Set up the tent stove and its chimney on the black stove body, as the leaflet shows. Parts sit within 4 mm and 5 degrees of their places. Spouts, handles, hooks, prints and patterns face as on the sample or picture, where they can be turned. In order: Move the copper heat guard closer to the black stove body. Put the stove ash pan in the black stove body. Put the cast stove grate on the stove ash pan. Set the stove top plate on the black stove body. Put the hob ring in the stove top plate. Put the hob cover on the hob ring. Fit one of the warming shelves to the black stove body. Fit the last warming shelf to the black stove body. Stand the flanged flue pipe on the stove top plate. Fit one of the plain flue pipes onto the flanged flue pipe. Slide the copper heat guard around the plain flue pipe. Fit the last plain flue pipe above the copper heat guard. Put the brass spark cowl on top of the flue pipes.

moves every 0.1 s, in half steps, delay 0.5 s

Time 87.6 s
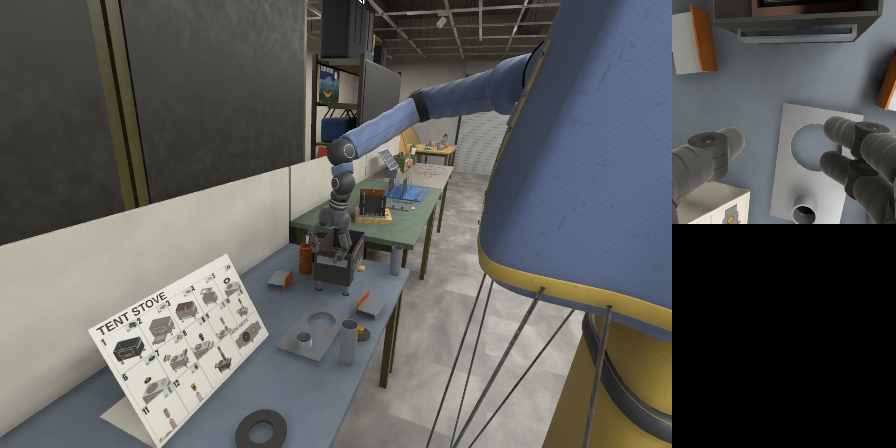C520 R498624509484598512596518479061t500457677i515540678m485541678e574496571

R482522419505440482500e408506438
R480524416505440482500
R478530414503442484500
R478534414501444484500
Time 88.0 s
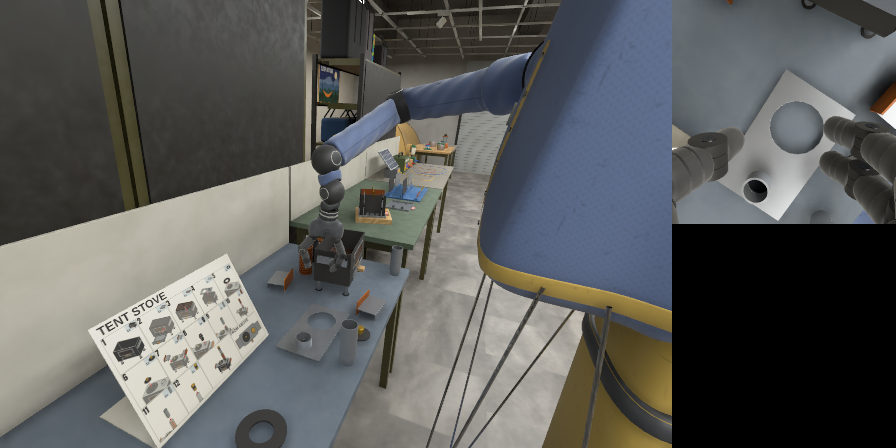C520 R493628493491599513597506523061t500457677i515540678m485541678e553498561

R480540414501444484500
R481546421501448484500
R483554431499454486500
R491552457499470492500
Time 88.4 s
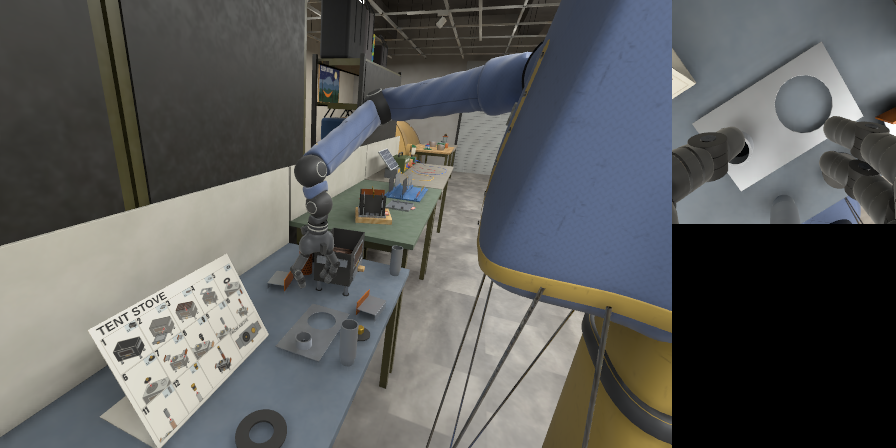C520 R489634476498599514578493562061t500457677i515540678m485541678e534501547

R497544482500486496500
R500524496500496500500
R502508498
hold
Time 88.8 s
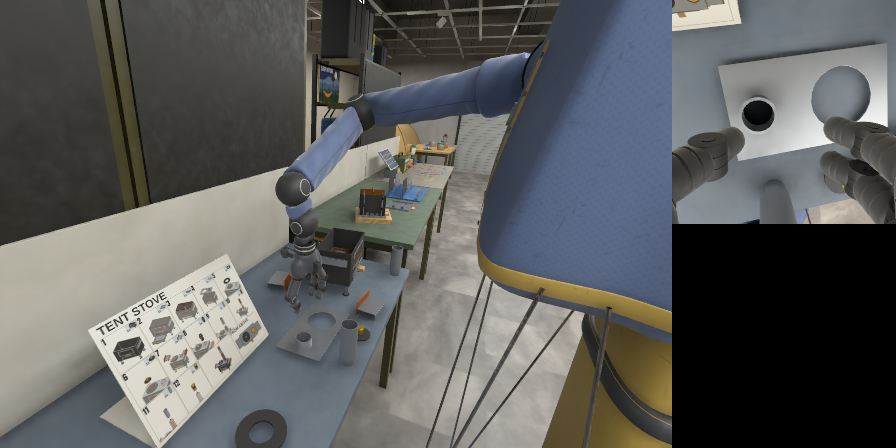C520 R485643460505599515547485587061t500457677i515540678m485541678e519507531

hold
R500514500
R500532502
R502556502
